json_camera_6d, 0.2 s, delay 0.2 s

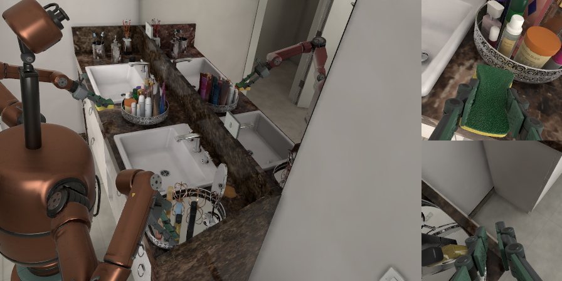R -132 332 1090, 40 78 48, -18 58 -79, 16. L -615 -220 1811, 57 32 76, 52 58 -63, 43. Camera 1982, 13 -78 -61
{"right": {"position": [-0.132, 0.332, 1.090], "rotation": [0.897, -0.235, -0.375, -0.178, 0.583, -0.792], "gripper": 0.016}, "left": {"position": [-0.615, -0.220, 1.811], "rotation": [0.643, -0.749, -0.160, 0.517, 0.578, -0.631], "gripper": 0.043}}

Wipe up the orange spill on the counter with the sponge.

{"right": {"position": [-0.132, 0.332, 1.090], "rotation": [0.897, -0.234, -0.375, -0.178, 0.584, -0.792], "gripper": 0.016}, "left": {"position": [-0.602, -0.210, 1.799], "rotation": [0.660, -0.728, -0.183, 0.468, 0.590, -0.658], "gripper": 0.041}}
